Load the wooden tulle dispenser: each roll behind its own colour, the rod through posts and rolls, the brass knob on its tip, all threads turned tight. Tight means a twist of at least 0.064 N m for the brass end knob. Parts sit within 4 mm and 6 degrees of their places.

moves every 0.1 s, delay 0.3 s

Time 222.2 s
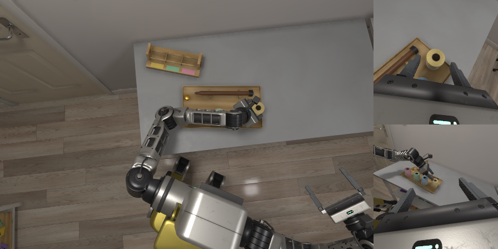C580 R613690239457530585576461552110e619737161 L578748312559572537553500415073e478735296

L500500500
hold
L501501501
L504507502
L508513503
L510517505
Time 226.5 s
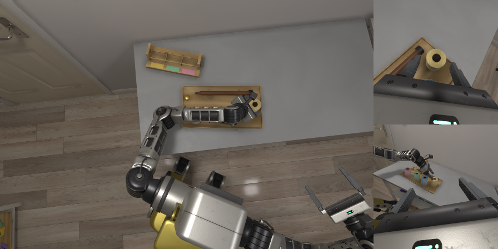C580 R613690239457530585576461552110e619737161 L575749316559572537553500415073e475736297

L504507503
L508515505
L510518506
L509517506
L506513504
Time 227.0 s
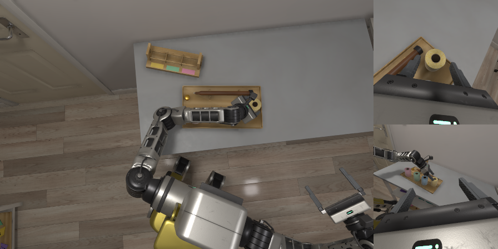C580 R613690239457530585576461552110e619737161 L577752317559572536553500415073e476737296

L503508502
L501503501
hold
hold
L500499500500500500482
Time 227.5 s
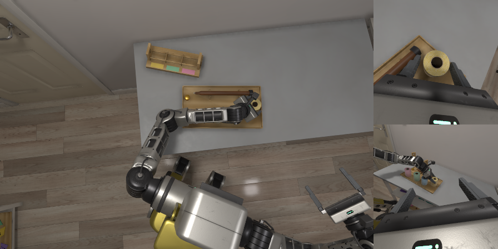C580 R613690239457530585576461552110e619737161 L580759319559572537553500415073e478738295

hold
L500500500
hold
L500500500500500500495
hold
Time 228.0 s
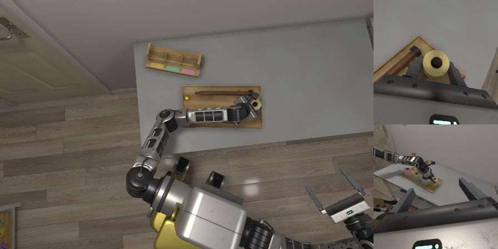C580 R613690239457530585576461552110e619737161 L580759319559572537553500415059e478738295

hold
L500488500
L499475501501500501500
L495461504502501505500
L487453511504503510500
L471459523507506517500
L456472535511507523500
L448482541512506526500
